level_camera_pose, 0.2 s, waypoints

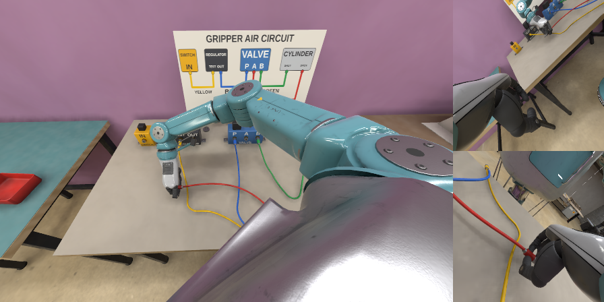R -180 524 267, 0 100 0, 5 0 -100, 0, tips 18 36 105, 18 58 107, 7 44 64. L -461 428 -121, 0 100 0, -2 0 -100, 9, tips 18 -30 106, 18 -65 107, 7 -43 74. Base. Head -42 49. Camera 1407, 0 75 66, 100 0 0
R455631317500600500505500400000t500500500i500500500m500500500 L385607220500600500498500400009t500500500i500500500m500500500 B500500500 E500500

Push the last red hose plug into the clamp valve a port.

R461625319500600500492500400000t502515491i503484491m500501498 L385607220501600500498500400010i501501500 E503500
